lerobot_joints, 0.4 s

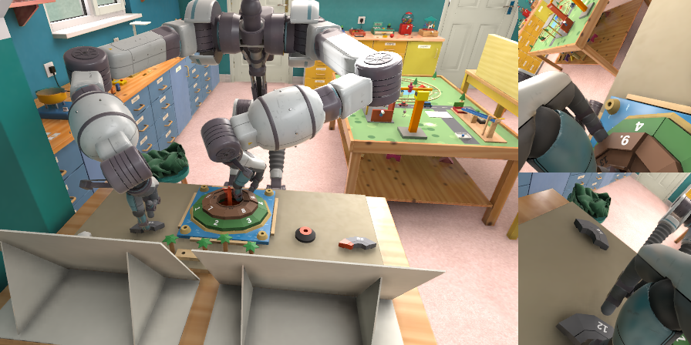R joints 115 32 -102 73 110 -105 -147, 740 -215 53, 2 0 -100, -99 -15 -2, 20, tips 21 30 153, 23 86 155, 9 54 93. L joints 117 26 -102 93 115 -101 -151, 611 42 74, -11 -20 -97, 83 -56 2, 20, tips 22 -30 153, 23 -85 155, 9 -56 78. Torso joints 397. Base. Camera 1430 183 648, -85 -10 -52, -12 99 0
{"right_j1.pos": 115.3, "right_j2.pos": 31.6, "right_j3.pos": -102.2, "right_j4.pos": 72.7, "right_j5.pos": 109.6, "right_j6.pos": -104.8, "right_j7.pos": -146.9, "right_grip.pos": 17, "right_thumb_x.pos": 21.4, "right_thumb_y.pos": 29.7, "right_thumb_z.pos": 153.0, "right_index_x.pos": 22.6, "right_index_y.pos": 86.3, "right_index_z.pos": 155.2, "right_middle_x.pos": 8.6, "right_middle_y.pos": 54.0, "right_middle_z.pos": 92.9, "left_j1.pos": 116.5, "left_j2.pos": 25.7, "left_j3.pos": -102.0, "left_j4.pos": 92.7, "left_j5.pos": 115.1, "left_j6.pos": -101.2, "left_j7.pos": -151.3, "left_grip.pos": 17, "left_thumb_x.pos": 21.5, "left_thumb_y.pos": -30.1, "left_thumb_z.pos": 152.7, "left_index_x.pos": 22.7, "left_index_y.pos": -84.8, "left_index_z.pos": 154.7, "left_middle_x.pos": 8.8, "left_middle_y.pos": -55.7, "left_middle_z.pos": 78.1, "t1.pos": 397.1, "forward.pos": 0.0, "left.pos": 0.0, "turn_left.pos": 0.0}

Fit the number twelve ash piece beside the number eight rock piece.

{"right_j1.pos": 114.3, "right_j2.pos": 31.1, "right_j3.pos": -102.9, "right_j4.pos": 71.7, "right_j5.pos": 109.2, "right_j6.pos": -103.8, "right_j7.pos": -147.6, "right_grip.pos": 11, "right_thumb_x.pos": 21.4, "right_thumb_y.pos": 33.7, "right_thumb_z.pos": 153.0, "right_index_x.pos": 23.6, "right_index_y.pos": 79.3, "right_index_z.pos": 154.2, "right_middle_x.pos": 8.5, "right_middle_y.pos": 54.1, "right_middle_z.pos": 92.8, "left_j1.pos": 116.1, "left_j2.pos": 25.6, "left_j3.pos": -102.1, "left_j4.pos": 92.5, "left_j5.pos": 114.8, "left_j6.pos": -101.0, "left_j7.pos": -151.5, "left_grip.pos": 16, "left_thumb_x.pos": 21.5, "left_thumb_y.pos": -29.0, "left_thumb_z.pos": 152.8, "left_index_x.pos": 22.6, "left_index_y.pos": -85.9, "left_index_z.pos": 154.7, "left_middle_x.pos": 8.8, "left_middle_y.pos": -55.7, "left_middle_z.pos": 78.0, "t1.pos": 398.8, "forward.pos": 0.0, "left.pos": -0.1, "turn_left.pos": 0.0}
